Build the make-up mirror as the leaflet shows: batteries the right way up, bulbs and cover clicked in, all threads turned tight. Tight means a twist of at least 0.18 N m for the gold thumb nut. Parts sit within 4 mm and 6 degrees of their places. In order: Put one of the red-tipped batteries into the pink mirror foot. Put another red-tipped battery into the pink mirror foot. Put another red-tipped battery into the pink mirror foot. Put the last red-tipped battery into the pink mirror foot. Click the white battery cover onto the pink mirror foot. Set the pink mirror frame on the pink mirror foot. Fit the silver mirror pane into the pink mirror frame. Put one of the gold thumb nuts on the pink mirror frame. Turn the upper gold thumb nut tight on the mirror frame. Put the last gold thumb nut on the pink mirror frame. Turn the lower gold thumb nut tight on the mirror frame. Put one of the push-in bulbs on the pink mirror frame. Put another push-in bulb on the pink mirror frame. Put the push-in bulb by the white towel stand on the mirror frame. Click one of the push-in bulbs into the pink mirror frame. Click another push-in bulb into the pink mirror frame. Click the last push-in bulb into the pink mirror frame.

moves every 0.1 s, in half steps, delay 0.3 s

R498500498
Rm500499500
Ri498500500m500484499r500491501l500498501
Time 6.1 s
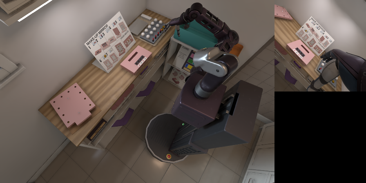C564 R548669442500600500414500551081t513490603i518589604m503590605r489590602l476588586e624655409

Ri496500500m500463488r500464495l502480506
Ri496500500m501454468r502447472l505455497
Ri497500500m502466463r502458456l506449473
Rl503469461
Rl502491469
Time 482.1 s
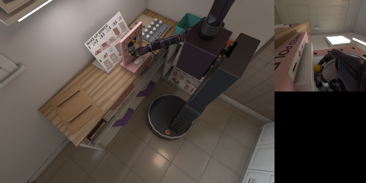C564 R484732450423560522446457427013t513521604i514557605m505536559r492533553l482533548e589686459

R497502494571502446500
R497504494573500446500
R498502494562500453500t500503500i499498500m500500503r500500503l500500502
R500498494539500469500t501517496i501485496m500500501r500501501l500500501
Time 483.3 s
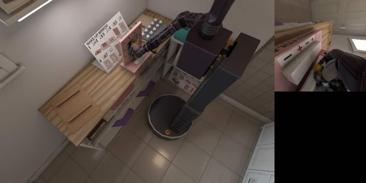C564 R483732450436566538440487421010t514523604i515554605m506536557r492534551l483533546e580674470

R506502500481500516500t501500500i502500500r500500501l500500501
R500498496513500493500t501497500i501502500
R495496492542500471500t501497500i501501500
R493494491558500459500i501501500e437404587
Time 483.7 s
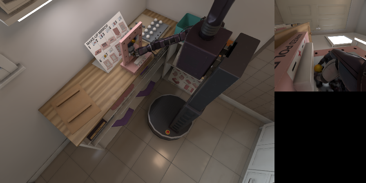C564 R484732450422559519447453429012t513522604i515557605m506536556r492534551l483533545e589688457

R495498494562502453500i500499500e410398571
R498504494567502447500i500499500
R499504492571500446500t500501500
R499502492562500451500t498503501i497499500m500500505r500500504l500500504
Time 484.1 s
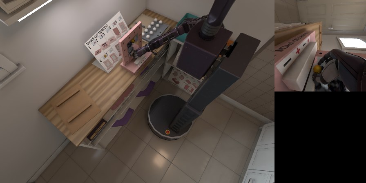C564 R483732449438566543440496420016t514519604i516558605m506536557r492534551l482533546e578672471

R498500494541500467500
R500498498509500491500t499501500i498502500
R502498500468502523500t500510497i501489497
R504498502440502545500t501519493i503480493m500500498r500500498l500500498
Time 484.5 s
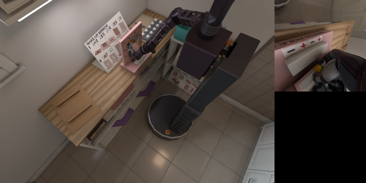C564 R483732449459559570447547429013t513521604i513557605m506536561r492534554l482533549e557660471

R506498504429498552500t502522493i503479493m500500497l501500498
R504496502429498552500t503525491i504476490r500500497
R504500502436498549500t503523491m500500497l501500498
R506502504440498547500t502521493i503480492r500500498
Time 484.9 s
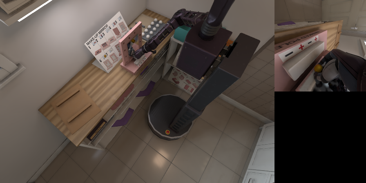C564 R483732450443567548439506421010t513524603i513555605m506536560r492534553l482533548e574668473

R508504505457500535500t500509498i501492498m500500499r499500500l500500499
R506502502476500520500t499500500i500501500m500500502r500500501l500500501
R500500498510500495500t500497500i500503500m500500502
R495498492542500471500
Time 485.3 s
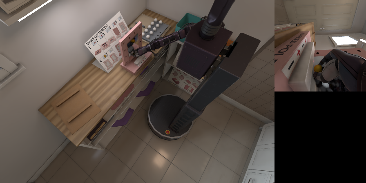C564 R483732450423560521446456428010t513523604i513555605m506536557r492534551l483533546e589687459

R493496489560500457500e437406583
R495498492566502451500i500501500e408396573
R498502494569502445500e390408543
R497502492571500444500
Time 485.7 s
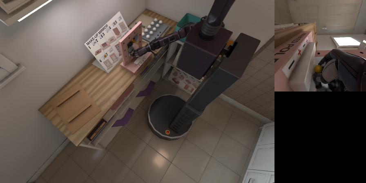C564 R483732449432565535441482421016t514518604i513557605m506536559r492534553l482533548e583677468

R498502494562500451500t500505499i501496499m499500503r500500503l500500502
R498500494539500469500t502522493i503479493m500500501r499500501l500500501
R500498496504500494500t500502501i500502501m500500503r499500502l500500502
R502498498464500525500t500510498i501490498m500500501
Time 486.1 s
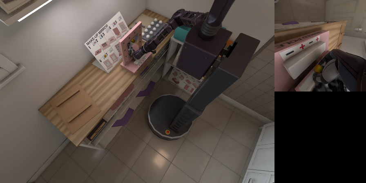C564 R483732449457560567445541427014t513520604i513557605m505536560r492534553l482533548e560662472

R504496502436500547500t502527489i504475489m500500498r500501498l500500499
R506498504427500554500t503526490i504476490r500500497
R504498502427498554500t503524491m500500497l501500498
R504500502429496554500t503521493i503479492m500500497r500500498l501500498
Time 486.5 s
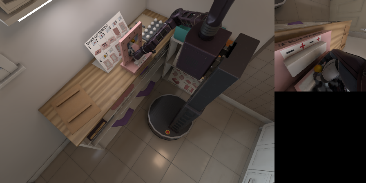C564 R483732449449565556441520422010t513523604i514555605m505536561r491534554l482533549e568666473

R508502505440498547500t501514496i502488496m500500499l500500499
R508504503461500531500t499504499i500499500m500500501r500500501l500500501
R504504500481502516500t499499500i499502500m500500502
Rt500497500i500503500l500500501
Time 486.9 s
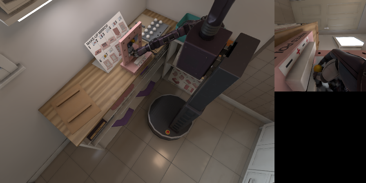C564 R483732450425562523445460426010t514523604i514554605m506536557r491534551l482533547e588685461

hold
hold
hold
hold
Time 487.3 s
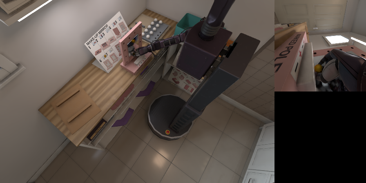C564 R484732450421558518448450431014t513521604i513559605m506536559r492534553l482533548e589688457

R497496494528498480500
R491494489556498458500
R493494491568500449500t500499500e421390588
R495498494571502448500
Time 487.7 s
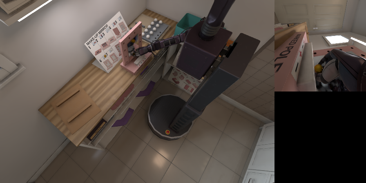C564 R483732449424561522446459427015t513520604i513559605m506536559r492534553l482533548e588686460

R499502492573500444500
R498502494571500444500t499499500i500497500m500500503r500500503l501500502
R500502496551500460500t500514497i501487497m500500502r500500502l501500501
R500500496524500480500t503531489i504472488m500500499r500501499l500500499
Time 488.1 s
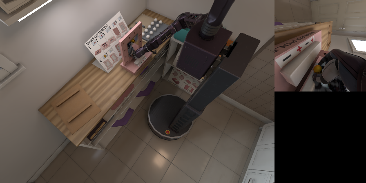C564 R483732449448565556441520422016t513519604i513559605m506536559r492534553l482533548e568665473

R502498498483500511500t505541478i507462476m500500497r500500497l500500498
R504498500447500538500t504533484i506467482
R506498502430500550500t503527488i504473487m500500497r500500498l501501498
R504498502429498552500t503525490i504475489r500500498
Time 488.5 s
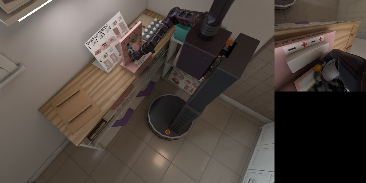C564 R483732449457560567445542427009t513524603i514555604m506536559r492534553l482533548e559661472

R504500500434498551500t503519493i503480492m500500497r500500498l500500498
R506502502434498549500t501514496i502487496r500500498l500500498
R508502505449498540500t500508498i501494498m500500499r500500499l500500499
R506502502468500527500t500501500i500501500m500500501r500500501l500500501
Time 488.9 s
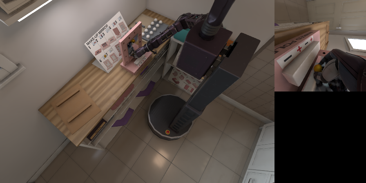C564 R483732450433566535441482422010t513523604i513554604m506536556r492534551l482534546e582677468

R500500498500500504500t500499500i500502500m500500502
R497498492534500477500t500497500i500503500
R493496489558500459500
R495498492566500451500i500500499e409390579
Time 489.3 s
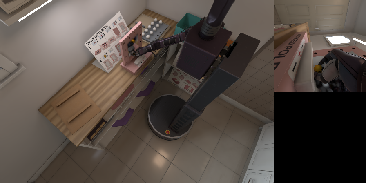C564 R483732450422560520447455428013t513521604i513557605m506536556r492534551l482534546e589687459

R497500494569502447500i500499500
R499504492571500444500
R498502494566500449500t500499501i500499501m500500505r500500505l501499504
R500500496545500466500t500505500i500496500r500500504
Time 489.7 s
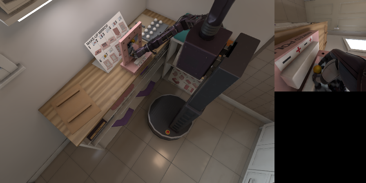C564 R483732449444566550440509420016t513518604i513558604m506536557r492534551l482534546e572668473

R500498496513500489500t501521494i502482494m500501502r500501501l500500501
R502498500470500520500t503535486i505468485m500500498r500500498l500500498
R504498502440500541500l501500498
R504498502427500552500t503523492i504478491m500500497r500500498l501500498
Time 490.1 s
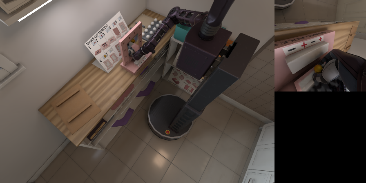C564 R483732449458558570447547429011t513522604i512556605m506536561r492534555l482533550e556659471

R504500502427498554500t502519493i502481492r500500498l501500498
R506502502434496549500t501518494i501483493m500500497r500500498
R506504502442498543500t501514496i501488496
R506504502455500534500t501507499i502495499m500500499
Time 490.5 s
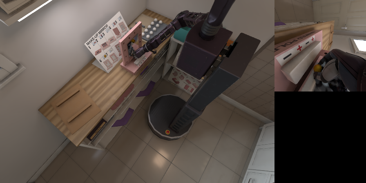C564 R483732450437567540440490421010t514522604i514554605m506536558r492534552l483533547e579673471

R506504502474500522500t501500500i501500500m500500502r500500501l500500501
R500502498506500498500t501498500i501502500m500500502
R495500492536500475500t501496500i501502500
R493496489555500460500
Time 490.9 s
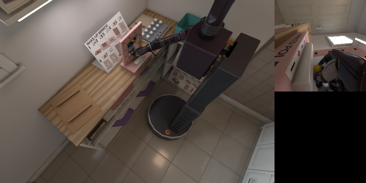C564 R484732450422559519447453429012t513522604i514556605m506536556r492533551l483533546e589688458

R495496494562502455500i501500500e416396575
R496500496564502451500
R499504492569500445500i500499500e380418518
R498504494569500447500t498504500i497498500m499500505r500500504l500500503
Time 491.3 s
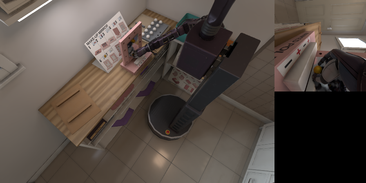C564 R483732449437565541440492420017t515518604i515558605m506536558r492533552l483533547e578673471

R500502494545500462500
R500498496515500485500t499504500i499501500
R502498498475500516500t500508499i501491498m500501500r500501500
R502498502442500541500t502520494i504479493m500500498r500500498l500500498
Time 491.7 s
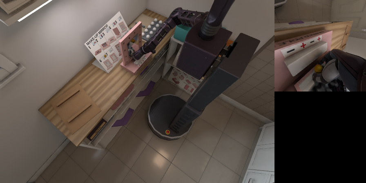C564 R483732449458559569447546429014t513520604i513557605m505536562r492533555l482533549e557660471

R504498504432500551500t503528489i505472488m500500497
R504498504429498552500t503527489i504475488m500500497r500500497
R504502502434498551500t502525490i503475489m500500497l501500498
R506504502438498549500t501518494i503483494
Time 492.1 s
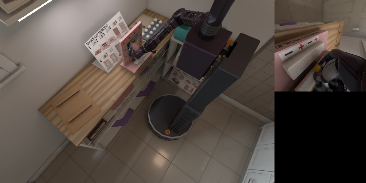C564 R483732450444567550440509421010t513523604i514555605m505536560r492534554l482533548e572667473

R508504505453500536500t500509498i501493498m500499500l500500499
R506504502472500522500t499500500i499500500m500500502r500500501l499500501
R500502498506500498500t501497500i500502500
R495498492538500473500t501497500i500502500l500500501
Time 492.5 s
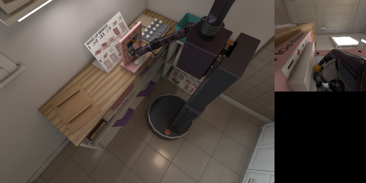C564 R483732450423561521446457428010t513523604i513555605m505536558r492534552l483533547e588686460

R493496489558500457500
R495498492564500451500e408392575
R497502494568502449500t499501500e386400545
R499504492573500444500t499501500
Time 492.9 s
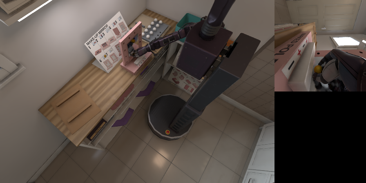C564 R483732449432565534442480421017t514518604i513558605m505536560r492534553l482533548e582677468

R498502496566500449500t499502500i500499500m500500503r499500503l500500502
R500500496541500467500t501516497i502485496m500500501r499500501l500500501
R500500496507500493500t503531488i505470487m500500498r500501499l500501499
R502498500468500521500t504537481i507463479r500500497
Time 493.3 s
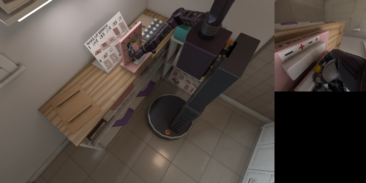C564 R483732449457559569446545428014t513520604i513557605m505536561r492534554l482533549e558660472

R504496500438500545500t503529487i505471486m500500497l501501498
R504496500427500554500t501521492i503479491m500500497r500500498l501501498
R504496500429498554500t501512497i502487496r500500498
R506498502438498547500t500510497i501490497m500500497r500500498l500500498
